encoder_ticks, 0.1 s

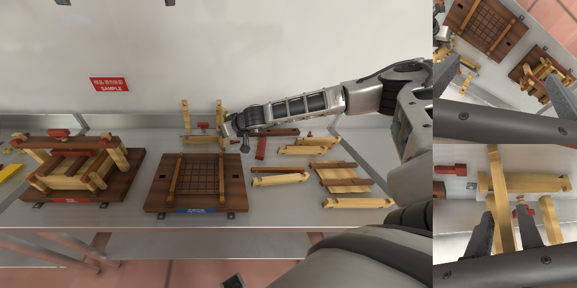R joints 100 60 -122 109 -141 41 -106, 548 -276 113, 70 6 -71, -9 100 0, 30. L joints 151 -14 -136 42 -11 108 -138, 402 -38 504, 0 0 -100, 0 100 0, 110. Torso joints 408. Base. Head -25 42. Camera 116 -35 488, 67 -32 -67, -42 -91 0
3185,2733,655,3292,439,2513,842,30,3772,1891,505,2528,1921,3274,475,110,408,0,0,2048,1763,2525

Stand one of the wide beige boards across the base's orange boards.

3185,2733,655,3292,439,2513,841,0,3771,1891,505,2528,1921,3274,475,110,408,0,0,2048,1763,2525
